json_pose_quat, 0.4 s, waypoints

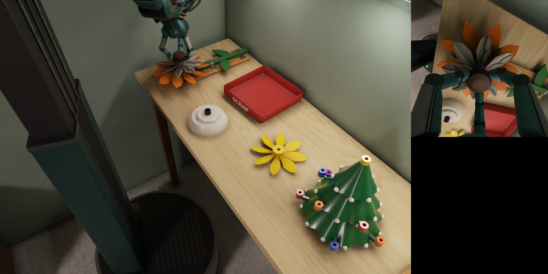R 244 389 116, 0 1 -100, 99 17 0, 42, tips 0 -30 151, 24 14 152, -27 15 151. Base. Camera 138 -679 805, 11 67 -73, 97 -23 -6
{"arm": {"position": [0.244, 0.389, 0.116], "rotation": [0.002, -0.645, -0.764, -0.003], "gripper": 0.042, "thumb": [0.000, -0.030, 0.151], "index": [0.024, 0.014, 0.152], "middle": [-0.027, 0.015, 0.151]}, "base": [0.000, 0.000, 0.000]}

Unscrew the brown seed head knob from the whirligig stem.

{"arm": {"position": [0.244, 0.389, 0.118], "rotation": [-0.001, -0.573, -0.820, 0.001], "gripper": 0.028, "thumb": [0.000, -0.019, 0.148], "index": [0.010, 0.006, 0.146], "middle": [-0.014, 0.008, 0.146]}}
